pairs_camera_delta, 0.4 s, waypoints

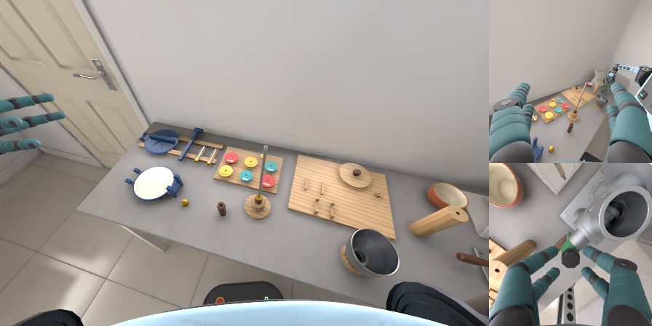R 720 208 415, 3 61 79, 47 69 -55, 34, tips 18 -25 131, 19 25 131, -19 25 131, -19 -25 131. L -370 -80 328, 91 -27 30, 40 54 -74, 112, tips 19 66 131, 19 -66 131, -19 -66 131, -19 66 131. Base. Camera 1443, 0 -61 -79

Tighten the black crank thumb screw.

R: position x=+6 y=+10 z=-8 rotation rx=-1.8 ry=-33.3 rz=-43.0 grip=+1 thumb thumb_x=+0 thumb_y=+0 thumb_z=+0 index index_x=+0 index_y=+0 index_z=+0 middle middle_x=+0 middle_y=+0 middle_z=+0 ring ring_x=+0 ring_y=+0 ring_z=+0 | L: position x=+0 y=+0 z=+0 | base forward=+0 left=+0 turn_left=+0.0
